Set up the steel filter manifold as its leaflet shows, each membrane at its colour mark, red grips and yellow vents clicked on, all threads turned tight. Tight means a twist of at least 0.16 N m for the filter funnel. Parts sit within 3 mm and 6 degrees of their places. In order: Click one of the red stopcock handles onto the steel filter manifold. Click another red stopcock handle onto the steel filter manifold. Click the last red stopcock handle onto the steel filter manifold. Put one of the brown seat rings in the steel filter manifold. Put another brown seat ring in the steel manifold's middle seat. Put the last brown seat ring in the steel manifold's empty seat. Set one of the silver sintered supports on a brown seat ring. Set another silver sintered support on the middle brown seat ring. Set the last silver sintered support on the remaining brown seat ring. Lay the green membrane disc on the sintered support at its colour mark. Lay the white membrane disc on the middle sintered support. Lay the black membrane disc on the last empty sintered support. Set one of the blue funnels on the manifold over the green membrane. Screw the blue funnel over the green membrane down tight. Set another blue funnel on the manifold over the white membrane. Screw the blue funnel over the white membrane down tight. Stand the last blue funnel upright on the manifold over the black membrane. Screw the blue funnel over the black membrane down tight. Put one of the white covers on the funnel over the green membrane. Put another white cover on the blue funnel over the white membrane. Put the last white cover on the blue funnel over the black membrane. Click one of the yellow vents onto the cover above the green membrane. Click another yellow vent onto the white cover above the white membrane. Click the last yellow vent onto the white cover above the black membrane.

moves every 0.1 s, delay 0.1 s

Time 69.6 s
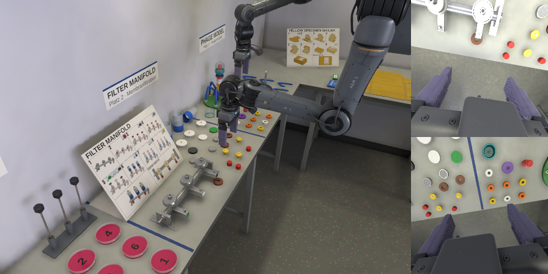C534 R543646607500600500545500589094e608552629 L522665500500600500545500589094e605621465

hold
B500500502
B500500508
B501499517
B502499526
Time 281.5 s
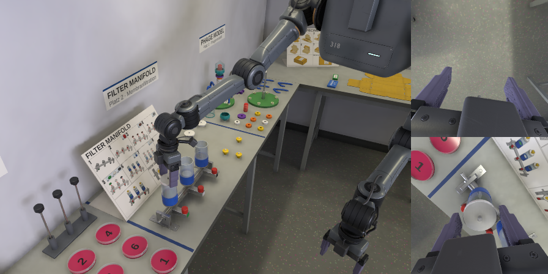C534 R468679454494600496445500584071e538604513 L604711394500600500434500575094e666641459

R499497500
R499492501
R500488510500501500500
R502484524500502500500
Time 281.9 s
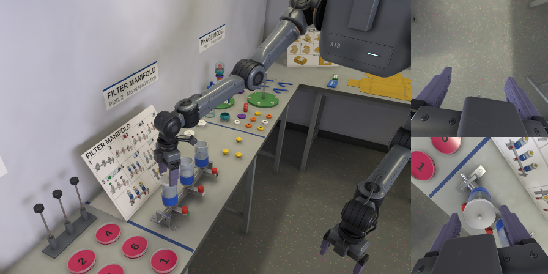C534 R467677454494600496445500584071e539604514 L604711394500600500434500575094e667641459

R503485537500502501500
R504492546500503501500
R504499551501504501500
R504504552501504501500
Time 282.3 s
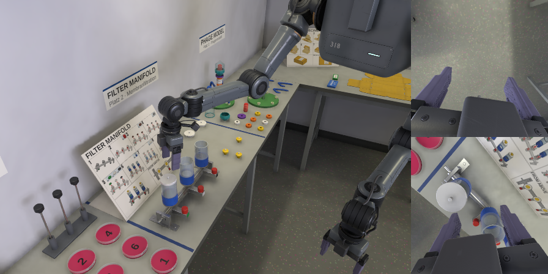C534 R468672472492600496449500586071e545619525 L604711395500600500434500575094e666641459

R503507551500504501500
R503510550500505501500
R504512550500505501500
R504513550500505501500
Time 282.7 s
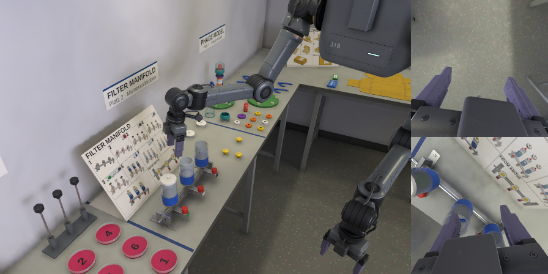C534 R470675494490599496455499589071e553629537 L604711394500600500434500575094e666641459

R503514549500505501500
R503515548500505501500
R503516548500505502500
R503516548500506502500
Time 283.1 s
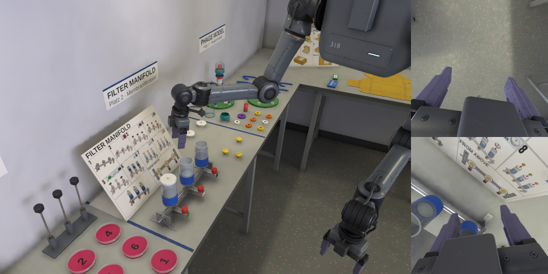C534 R471681516488599496462499592071e561635547 L604711394500600500434500575094e666641459

R503517548500506501500
R503517547499505501500
R503518547499505502500
R504519548500505502500
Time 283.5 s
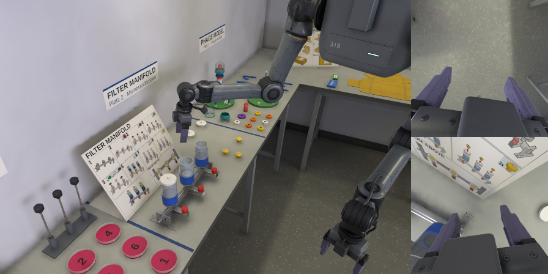C534 R472688535486599496469499595071e568638553 L604711394500600500434500575094e666641459

R504519548500505501500
R503518547500505501500
R503518546500505502500
R504520547500505502500
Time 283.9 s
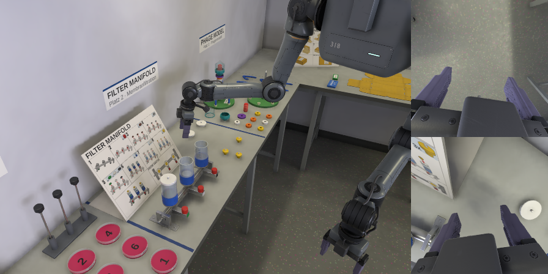C534 R473697559483599497477499597071e572639557 L604711394500600500434500575094e666641459

R504520547499504501500
R503519546499504501500
R502518543500504501500
R503516538500503501500
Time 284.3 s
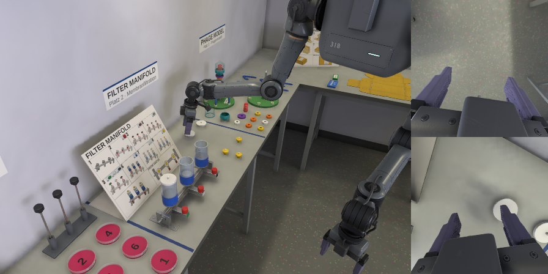C534 R474706579481598497484500599071e572639561 L604711394500600500434500575094e666641459

R502512530
R501508519
R501504510500501500500
R501502504
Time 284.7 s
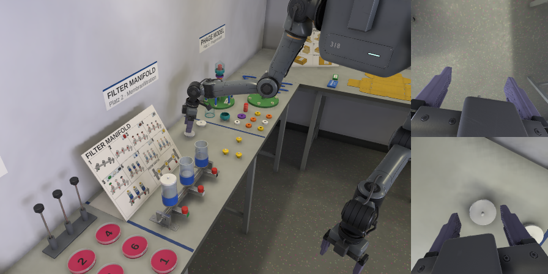C534 R475711590481598497486501599071e569638565 L604711395500600500434500575094e666641459

hold
hold
R499506500
R499513500501500500500
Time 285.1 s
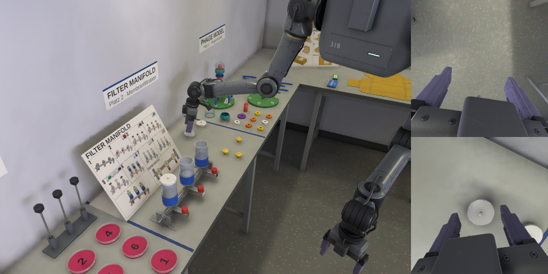C534 R475712591480598497487501599071e569638566 L604711394500600500434500575094e666641459

R500517500
R501517500
R500513500
R500508500
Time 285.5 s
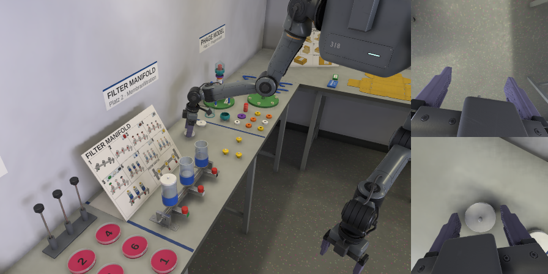C534 R475719592481598498487500599071e568637567 L604711394500600500434500575094e666641459

R500503500
hold
R500500500500500500475
hold
hold
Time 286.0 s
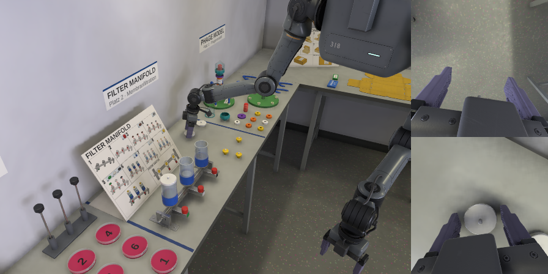C534 R475720592481598498487500599071e567637568 L604711394500600500434500575094e667641459

hold
hold
hold
hold
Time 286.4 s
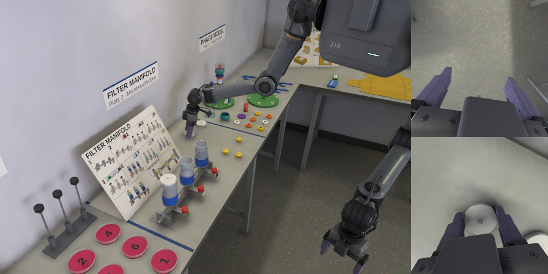C534 R475720592481598498487500599056e567637568 L604711394500600500434500575094e666641459

hold
R500495500
R500488498
R500478488
R500469477
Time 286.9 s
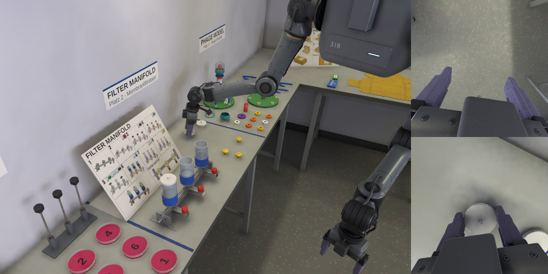C534 R475716591480598498487500599056e568637567 L604711395500600500434500575094e666641459

R501466467
R502467462
R501469459
R501471457
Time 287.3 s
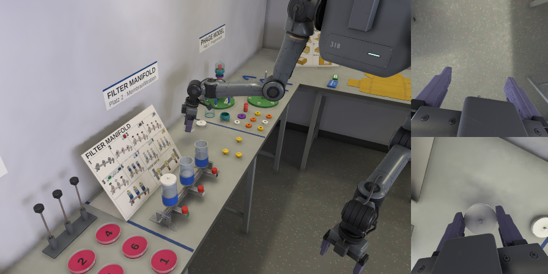C534 R476702576480598498487499599056e574639561 L604711394500600500434500575094e667641459

R501472456
R501473455
R501475455
R500476455
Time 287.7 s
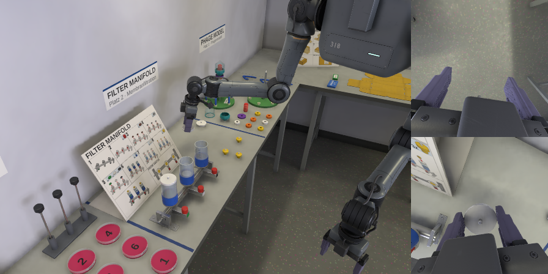C534 R477689556480598498487499599056e578640557 L604711394500600500434500575094e666641459

R500477454
R501478453
R501480452
R501481451
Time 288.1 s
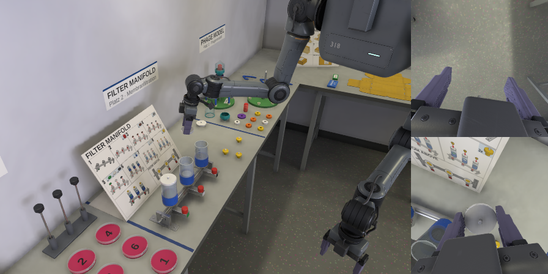C534 R477680538480598498487499599056e576640556 L604711394500600500434500575094e667641459

R501483451
R501485451
R501488450
R501491449
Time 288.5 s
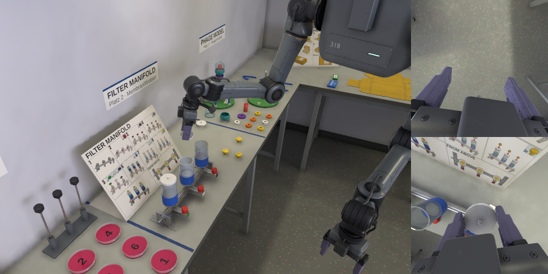C534 R478672513480598498487499599056e569638554 L604711395500600500434500575094e667641459

R501495449
R501498451
R501503457
R501506465
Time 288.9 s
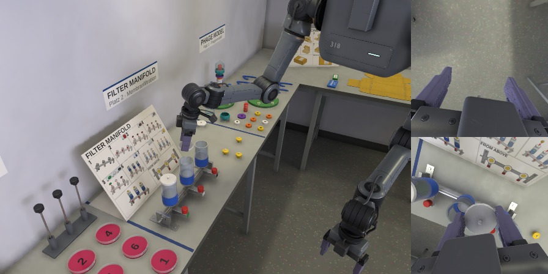C534 R479670491480598498487499599056e562635546 L604711394500600500434500575094e667641459

R501507476
R500505486
R500503494
hold
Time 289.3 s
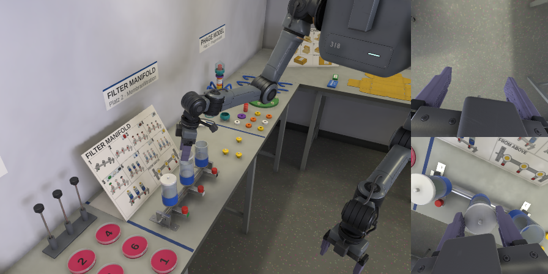C534 R479673482481598498487500599056e559632541 L604711394500600500434500575094e667641459

hold
hold
R501504500
R501509500
R501511501
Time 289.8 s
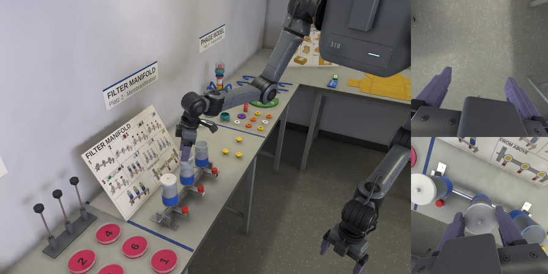C534 R479673482480598498487500599056e559632541 L604711394500600500434500575094e667641459

R500511501
R499508500
R500505500
R500502500
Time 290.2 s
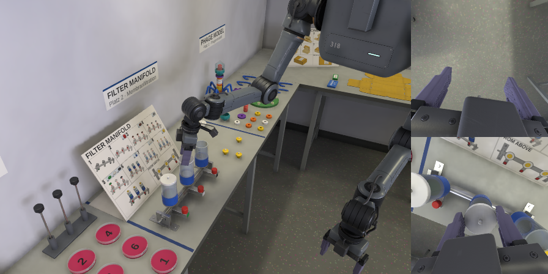C534 R479678482481598498486500599056e559633541 L604711395500600500434500575094e666641459

hold
hold
R500500500500500500515
hold
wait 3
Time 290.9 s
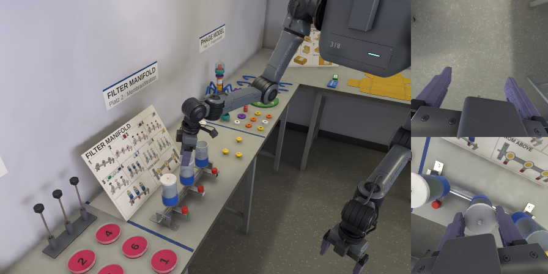C534 R479678482481598498487500599057e560633541 L604711394500600500434500575094e666641459

hold
R500497500
R500492501
R497484509
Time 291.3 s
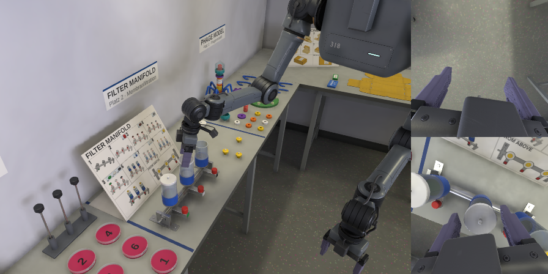C534 R480678482481598498486500599071e560633541 L604711394500600500434500575094e667641459

R492475522500501500500
R490475536500502500500
R491483545500503500500
R493494550500503500500
